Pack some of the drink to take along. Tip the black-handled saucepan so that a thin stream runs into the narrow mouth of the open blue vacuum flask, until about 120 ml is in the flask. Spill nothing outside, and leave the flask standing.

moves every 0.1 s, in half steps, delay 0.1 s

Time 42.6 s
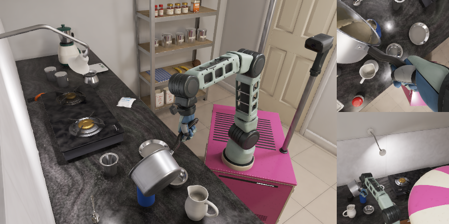C535 R526648414552563442461578549000t535569563i515521565m505533553r491531550l482530547e592604501

R501496503
hold
R501494503497500503500
hold
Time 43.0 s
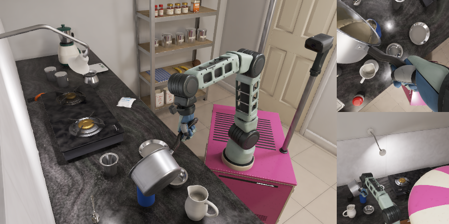C535 R526648414552562442461578549000t535569563i515521565m505533553r491531550l482530547e591604501

R500496504496500500500
hold
hold
R501494503
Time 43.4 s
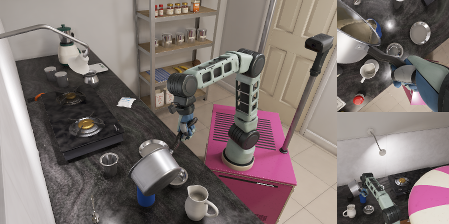C535 R525648415553561441462579548000t535569563i515521565m505533553r491531550l482530547e591604501

R501494503497500503500
hold
R501496503497500501500
hold
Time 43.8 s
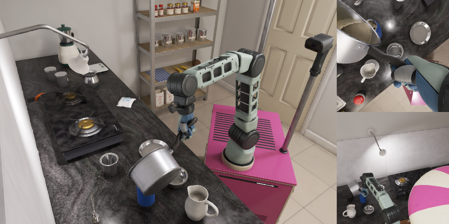C535 R525648415553561441462579548000t535569563i515521565m505533553r491531550l482530547e591604501

R500494504496500500500
R500494504
hold
hold
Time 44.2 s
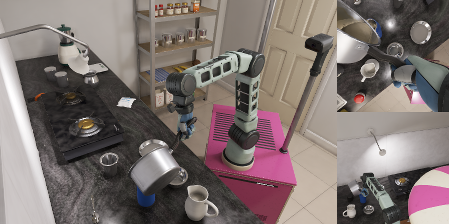C535 R525647415554560440463580547000t535569563i515521565m505533553r491531549l482530547e591604501

R501494503
R501494503496500500500
hold
R500496504
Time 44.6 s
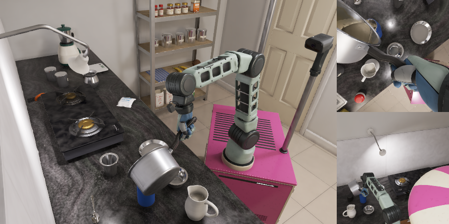C535 R525647415554559440464581546000t535569563i515521565m505533553r491531549l482530547e591604501

R500496504497500503500
R500494504
R501494503497500501500
hold
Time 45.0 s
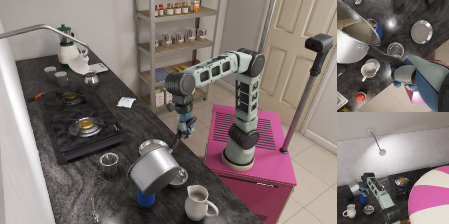C535 R525647415554558439464581545000t535569563i515521565m505533553r491531549l482530547e591604501

R501496503496500500500
R500494504
hold
hold
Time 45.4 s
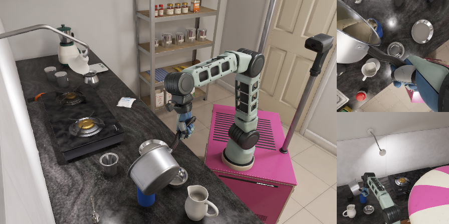C535 R524647416555557439465582545000t535569563i515521565m505533553r491531549l482530547e591604501

R501496503
R501496503496500500500
hold
hold
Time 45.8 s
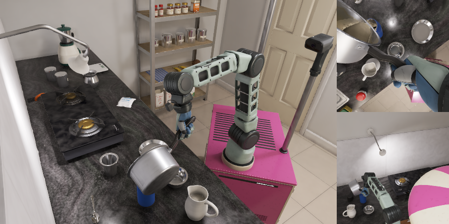C535 R524647416555556438465583544000t535569563i515521565m505533553r491531549l482530547e591604501

hold
hold
hold
hold
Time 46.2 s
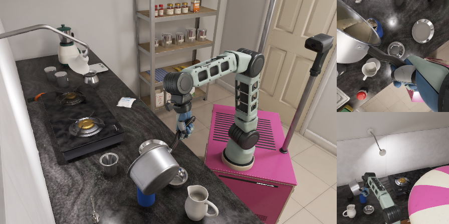C535 R524647416556555438466583544000t535569563i515521565m505533553r491531549l482530547e591604501

hold
hold
hold
R501494503499500504500
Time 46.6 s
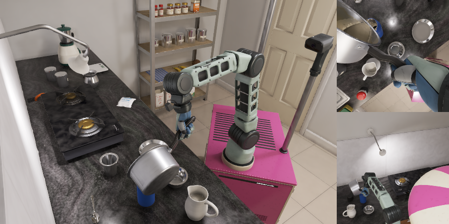C535 R524647416556555438466583544000t535569563i515521565m505533553r491531549l482530547e591604501

hold
R504496500500500504500
R507498498502500505500
R508498495505498508500
